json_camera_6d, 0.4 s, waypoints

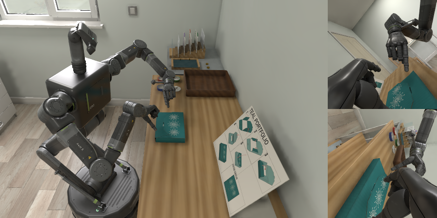R -45 70 1243, 58 65 49, 2 -61 79, 69, tips 16 -12 123, 15 101 125, 6 44 75, -10 40 66, -21 39 60. L 21 -26 1333, 8 99 -14, 11 13 99, 73, tips 16 14 123, 16 -105 124, 6 -44 74, -10 -40 66, -21 -39 60. Base. Camera 907, 1 -80 -61
{"right": {"position": [-0.045, 0.070, 1.243], "rotation": [-0.814, 0.452, 0.366, 0.019, -0.609, 0.793], "gripper": 0.069, "thumb": [0.016, -0.012, 0.123], "index": [0.015, 0.101, 0.125], "middle": [0.006, 0.044, 0.075], "ring": [-0.010, 0.040, 0.066], "little": [-0.021, 0.039, 0.060]}, "left": {"position": [0.021, -0.026, 1.333], "rotation": [-0.990, 0.098, 0.101, 0.113, 0.126, 0.985], "gripper": 0.073, "thumb": [0.016, 0.014, 0.123], "index": [0.016, -0.105, 0.124], "middle": [0.006, -0.044, 0.074], "ring": [-0.010, -0.040, 0.066], "little": [-0.021, -0.039, 0.060]}, "base": [0.000, 0.000, 0.000]}

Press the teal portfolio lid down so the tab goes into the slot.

{"right": {"position": [-0.075, 0.094, 1.164], "rotation": [-0.815, 0.451, 0.364, 0.019, -0.607, 0.795], "gripper": 0.071, "thumb": [0.015, -0.012, 0.123], "index": [0.015, 0.105, 0.124], "middle": [0.006, 0.044, 0.074], "ring": [-0.010, 0.040, 0.066], "little": [-0.021, 0.039, 0.060]}, "left": {"position": [0.006, -0.087, 1.369], "rotation": [-0.921, 0.296, 0.254, 0.292, 0.092, 0.952], "gripper": 0.072, "thumb": [0.016, 0.013, 0.123], "index": [0.016, -0.106, 0.124], "middle": [0.006, -0.044, 0.073], "ring": [-0.010, -0.040, 0.066], "little": [-0.021, -0.039, 0.060]}, "base": [0.000, 0.000, 0.001]}
